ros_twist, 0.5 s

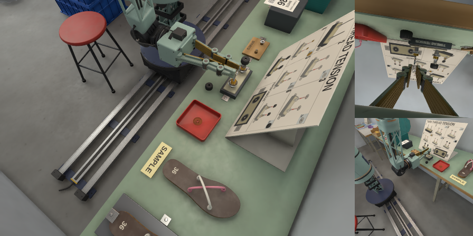R 650 -514 864, 100 0 0, 0 100 -1, 16. Camera 792 -947 1381, -31 34 -89, 82 56 -7

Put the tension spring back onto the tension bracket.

twist: {linear: {x: 0.001, y: -0.001, z: -0.042}, angular: {x: 0.00, y: 0.00, z: 0.00}}
gripper: {position: 0.009}
